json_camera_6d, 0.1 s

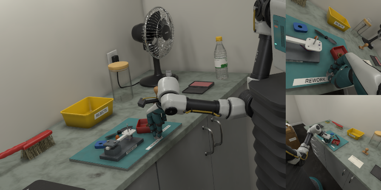R 55 144 1801, 14 94 31, -46 -22 86, 6, tips 15 35 125, 24 54 125, 6 58 125, -10 40 66, -22 39 59. Base. Camera 742, -14 -94 -31
{"arm": {"position": [0.055, 0.144, 1.801], "rotation": [-0.875, 0.263, -0.407, -0.465, -0.216, 0.859], "gripper": 0.006, "thumb": [0.015, 0.035, 0.125], "index": [0.024, 0.054, 0.125], "middle": [0.006, 0.058, 0.125], "ring": [-0.010, 0.040, 0.066], "little": [-0.022, 0.039, 0.059]}, "base": [0.000, 0.000, 0.000]}

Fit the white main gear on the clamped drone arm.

{"arm": {"position": [0.054, 0.143, 1.800], "rotation": [-0.875, 0.263, -0.407, -0.465, -0.216, 0.859], "gripper": 0.000, "thumb": [0.016, 0.047, 0.120], "index": [0.023, 0.049, 0.123], "middle": [0.005, 0.054, 0.123], "ring": [-0.010, 0.040, 0.063], "little": [-0.021, 0.039, 0.056]}, "base": [0.000, 0.000, 0.000]}
